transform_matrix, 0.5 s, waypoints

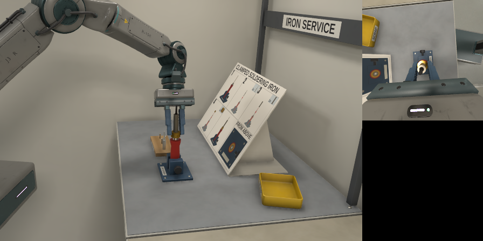R 548 319 134, 11 -38 -92, -96 -28 0, 26. Camera 630 -629 504, -7 94 -33, 100 8 3
matrix: 0.263 -0.959 0.108 0.548 -0.882 -0.284 -0.376 0.319 0.391 0.004 -0.920 0.134; gripper: 0.026

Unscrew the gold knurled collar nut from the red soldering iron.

matrix: 0.919 -0.111 0.379 0.546 -0.104 -0.994 -0.040 0.317 0.381 -0.002 -0.925 0.132; gripper: 0.000
